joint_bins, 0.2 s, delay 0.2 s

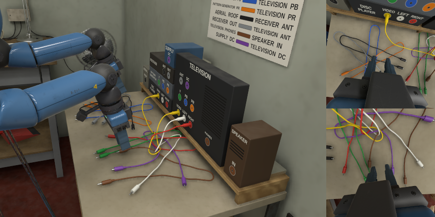R joints -32 -4 97 -6 -81 28, 414 -34 850, 24 2 -97, 8 -100 0, 27. L joints 11 -6 106 5 -76 -12, 489 277 904, 42 0 -91, -1 -100 0, 27. Torso joints 785. Base. Camera 235 -730 1308, 36 83 -43, 92 -38 5

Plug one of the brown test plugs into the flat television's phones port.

135 130 126 143 128 65 72 128 128 128 128 128 128 74 128 128 128 128
